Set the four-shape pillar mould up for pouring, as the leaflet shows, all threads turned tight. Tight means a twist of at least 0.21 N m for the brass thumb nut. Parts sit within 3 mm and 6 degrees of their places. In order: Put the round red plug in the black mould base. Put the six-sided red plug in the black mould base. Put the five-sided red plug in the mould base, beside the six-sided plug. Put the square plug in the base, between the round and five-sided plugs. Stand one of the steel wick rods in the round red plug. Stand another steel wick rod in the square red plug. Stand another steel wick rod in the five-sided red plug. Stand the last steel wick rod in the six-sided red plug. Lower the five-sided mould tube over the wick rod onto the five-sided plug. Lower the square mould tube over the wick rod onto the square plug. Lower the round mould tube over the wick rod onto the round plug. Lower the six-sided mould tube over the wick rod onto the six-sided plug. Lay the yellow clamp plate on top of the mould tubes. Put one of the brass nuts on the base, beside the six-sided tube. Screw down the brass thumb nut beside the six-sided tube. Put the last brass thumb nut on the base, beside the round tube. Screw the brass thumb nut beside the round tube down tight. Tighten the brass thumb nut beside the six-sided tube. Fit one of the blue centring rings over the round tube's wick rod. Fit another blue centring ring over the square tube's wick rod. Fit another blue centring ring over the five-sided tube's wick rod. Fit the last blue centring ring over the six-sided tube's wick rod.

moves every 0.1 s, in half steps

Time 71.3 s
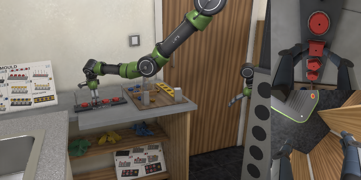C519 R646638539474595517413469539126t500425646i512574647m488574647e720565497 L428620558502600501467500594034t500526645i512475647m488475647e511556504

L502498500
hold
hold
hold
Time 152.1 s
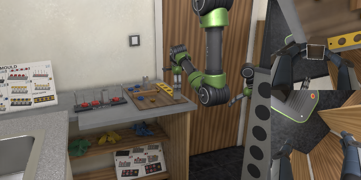C519 R646638539474595517413469539126t500425646i512574647m488574647e720565497 L551604559500600500506500600039t500527645i512471646m488472647e574583465

L418416499500494500500
L406410498500494500500
L400408498500494500500
L394412497500494500500
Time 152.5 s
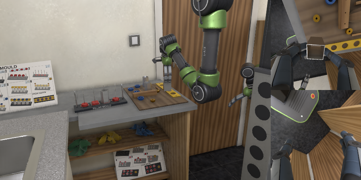C519 R646638539474595517413469539126t500425646i512574647m488574647e720565497 L536590559500600500503500600039t500527645i512471646m488472647e570583477

L388420497
L382432498498494502500
L376444498498492502500
L370458497500488502500
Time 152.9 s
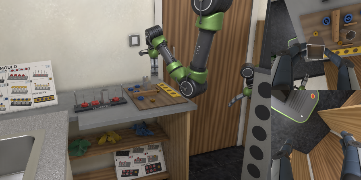C519 R646638539474595517413469539126t500425646i512574647m488574647e720565497 L519580558500600500500500600039t500527645i512471646m488472647e559582491

L366472497500488500500
L366484497500486500500
L364492497500488502500
L364494497500488502500
